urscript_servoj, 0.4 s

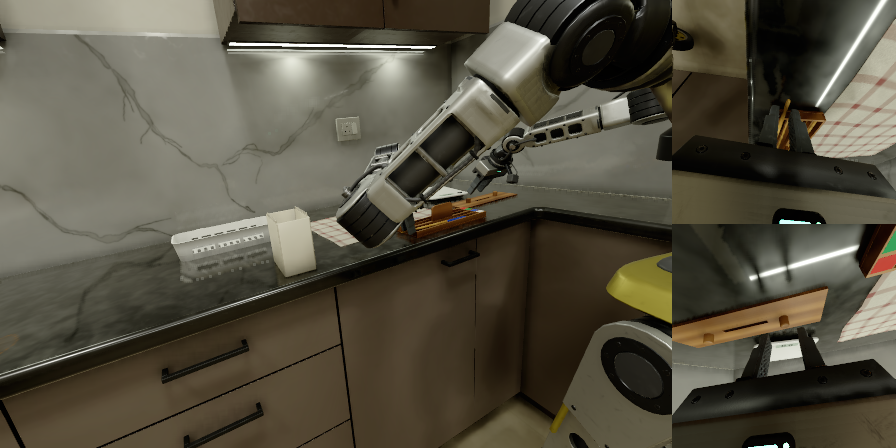R joints 72 24 -87 60 -124 42 35, 684 -140 908, 63 15 -76, -23 97 1, 37. L joints 30 40 -32 100 56 -83 135, 480 210 883, 24 -29 -93, 95 25 17, 15. Torso joints 462. Camera -257 542 1139, 95 -18 -27, -21 -97 -11
servoj([1.2609, 0.4175, -1.5228, 1.0432, -2.1589, 0.7378, 0.6068]) # right
rq_move(169) # right
servoj([0.5173, 0.6999, -0.5568, 1.7445, 0.9814, -1.4432, 2.3534]) # left
rq_move(221) # left
set_torso([0.462])

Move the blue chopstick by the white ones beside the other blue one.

servoj([0.5118, 0.6953, -0.5577, 1.7364, 0.9766, -1.4300, 2.3484]) # left
